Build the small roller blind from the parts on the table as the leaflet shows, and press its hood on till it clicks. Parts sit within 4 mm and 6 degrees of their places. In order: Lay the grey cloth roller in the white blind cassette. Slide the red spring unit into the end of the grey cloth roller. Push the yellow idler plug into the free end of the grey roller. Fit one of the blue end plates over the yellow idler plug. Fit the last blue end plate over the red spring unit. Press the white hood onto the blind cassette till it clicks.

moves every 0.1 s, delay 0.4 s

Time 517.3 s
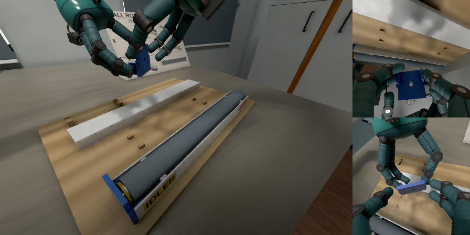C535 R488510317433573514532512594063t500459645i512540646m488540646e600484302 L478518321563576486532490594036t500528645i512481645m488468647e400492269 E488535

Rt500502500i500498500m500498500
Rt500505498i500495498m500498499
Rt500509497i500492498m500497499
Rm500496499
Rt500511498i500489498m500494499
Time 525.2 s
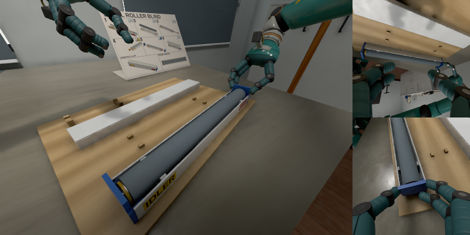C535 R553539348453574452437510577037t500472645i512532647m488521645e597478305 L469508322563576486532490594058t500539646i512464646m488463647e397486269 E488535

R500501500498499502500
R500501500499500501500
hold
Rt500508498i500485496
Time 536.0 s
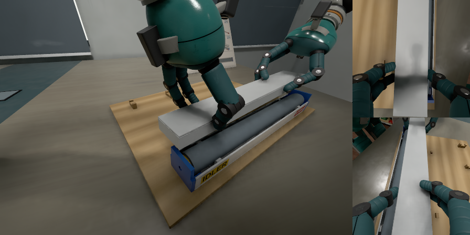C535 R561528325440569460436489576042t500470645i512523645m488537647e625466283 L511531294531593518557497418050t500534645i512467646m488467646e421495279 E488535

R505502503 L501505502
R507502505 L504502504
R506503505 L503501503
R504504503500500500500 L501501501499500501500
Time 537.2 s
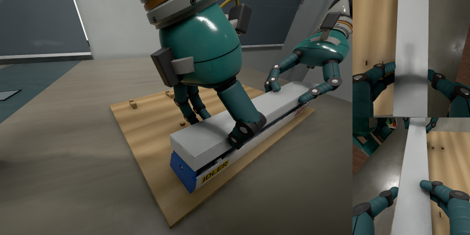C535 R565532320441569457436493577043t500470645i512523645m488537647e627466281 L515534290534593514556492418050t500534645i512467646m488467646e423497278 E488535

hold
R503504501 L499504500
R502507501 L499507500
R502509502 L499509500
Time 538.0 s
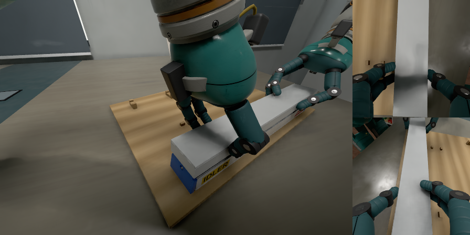C535 R565535319437569463437483576043t500471645i512523645m488537647e629466278 L516537289528593522557502418050t500534645i512467646m488467646e426497279 E488535

R503510502 L499509500
hold
Rt500514496i500495499m500481497 L499508500
Rt500515495
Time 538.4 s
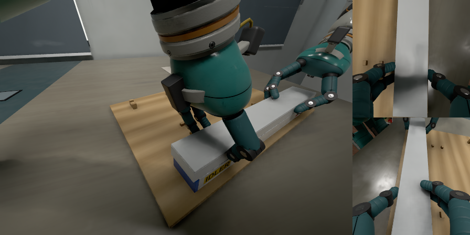C535 R565537320437568463437482575043t500471645i512524645m488537647e629467279 L516539289529593522556502418050t500534645i512466646m488467646e426498279 E488535

Rm500480496
Rt500512497i500496500m500485498 Lt500483496i500514497m500514497
Rt500504500i500498500m500495500 Lt500494499i500505499m500505499
R502507502t500499500i500501500m500501500 L499507500t500501500i500499500m500499500
R502506502t500498500i500502500m500502500 L499505500t500502500i500498500m500498500
R502505501t500497500i500504501m500503500 L500501501t500503500i500497500m500497500
R503504501t500496500i500505501m500504500 L500498501t500504500i500496500m500496500
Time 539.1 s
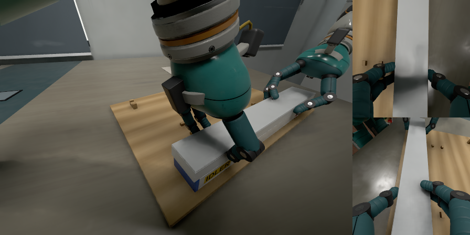C535 R566537320437568463437482575043t500471645i512524644m488538647e629467279 L516540290529593522556502418050t500534645i512466646m488467646e426499279 E488535

R503502502t500488500i500519502m500510499 L500496501t500508500i500493500m500493500
R503496503i500522502 L500493501
R503487503i500523501m500504499 L499487500
R505475504t500496500i500507500m500498500 L497476498
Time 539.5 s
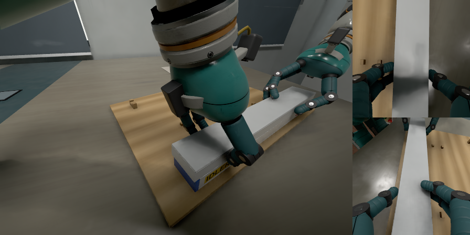C535 R566537319437568463437482575048t500468645i512525644m488541647e629466278 L515541289528594521556502417056t500537645i512463646m488464646e426499279 E488535

R509465505i500499500m500495500 L495465497
R512458507i500495500 L494458496
R513457509m500497500 L493457495
R513461508 L493460495500500501500e503479507
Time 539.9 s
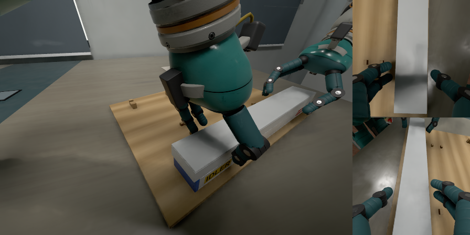C535 R567534320437569464437483576072t500458645i512545646m488548646e629465278 L515537289528594521556502417069t500544645i512458646m488458646e426497279 E488535

R511467507 L494467496
R507481504 L497481498
L499494499500500500500
hold
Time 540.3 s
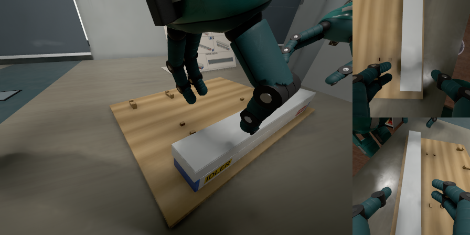C535 R571517323438569464437483576071t500456645i512544646m488544646e630457276 L513520287528593522557502418070t500544645i512457646m488458646e426487283 E488535

hold
hold
hold
R500501501
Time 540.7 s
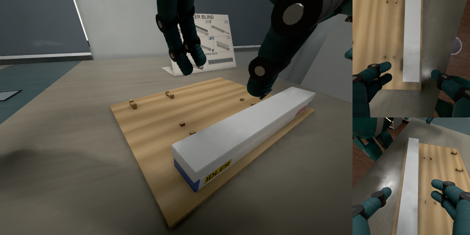C535 R575508325437569464437483576071t500456645i512543646m488543646e630455275 L511510286528594522557502418070t500544645i512457646m488458646e427483285 E488535

hold
hold
hold
hold
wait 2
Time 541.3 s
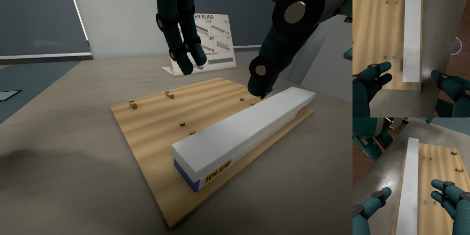C535 R574508325437569463437483576071t500456645i512543646m488543646e630455275 L511510286528594522556502418070t500544645i512457646m488458646e427483285 E488535

hold
hold
hold
hold
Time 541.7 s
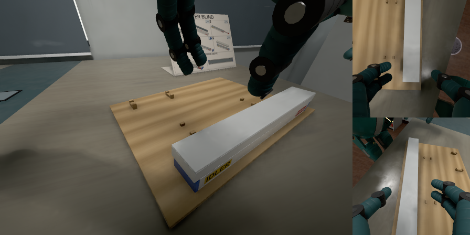C535 R574508325437569463437483576071t500456645i512543646m488543646e630455275 L511510286528594522556502418070t500544645i512457646m488458646e427483285 E488535

hold
hold
hold
hold
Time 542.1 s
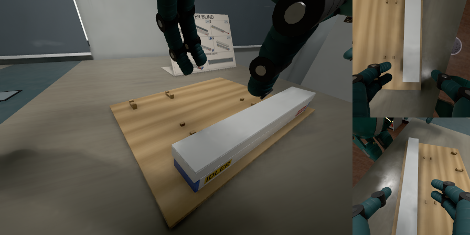C535 R574508325437569463437483576071t500456645i512543646m488543646e630455275 L511510286528594522556502418070t500544645i512457646m488458646e427483285 E488535

done
